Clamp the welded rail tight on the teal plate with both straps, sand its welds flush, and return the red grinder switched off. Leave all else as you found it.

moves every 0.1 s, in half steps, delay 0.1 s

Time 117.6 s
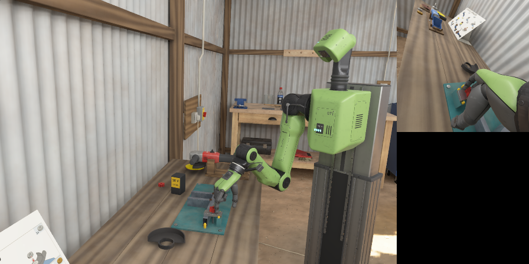C512 R530630531500600500417500444049t515505625i516594625m507544574r490540566e595622587

R490498497i498499500
R488500498500502500500i498498500
R486500500500504500500i499497500
R488500502i499497500
R490500502500504500500i500496500
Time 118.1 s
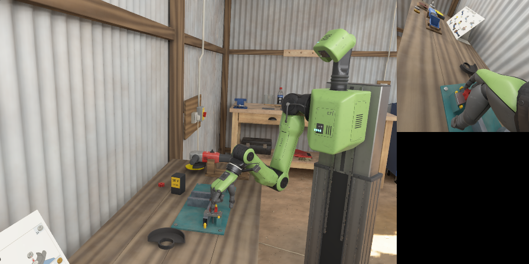C512 R527631530500600500416500446049t515505625i515594625m507544574r490540566e592622586

R491500505500504500500i500496500
R491500505500504500500i500496500
R491500507500504500500i500496501
R493500509500504500500
R495500509500504500500i499496501
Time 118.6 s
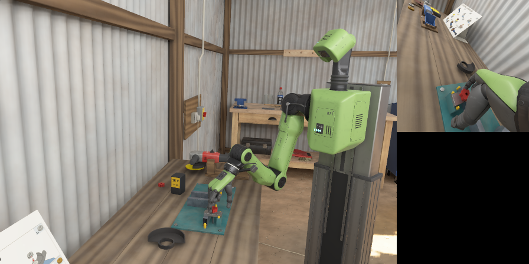C512 R525631531500600500414500449047t515505625i515590625m507544574r490540566e590621587

R497500506500504500500i499496500
hold
R499500504i499495500
hold
R497500504
R486500496
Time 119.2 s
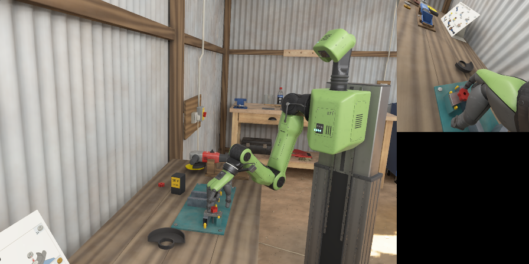C512 R524631531500600500413500450047t515505625i516589625m507544574r490540566e589621587

R475498490500502500500i498495500
R474498488
R481500489i500502500
R491500495i501503500
Ri501503500
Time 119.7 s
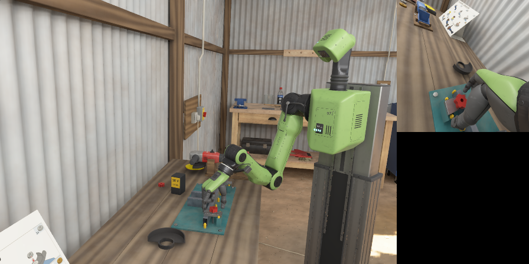C512 R519631529500600500413500451045t515505625i514586626m507544574r490540566e585620585

hold
hold
Ri500501500
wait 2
R500502498506490503500t500503500i500496500
R503504496511478508500
R503502494515472510500i500496500
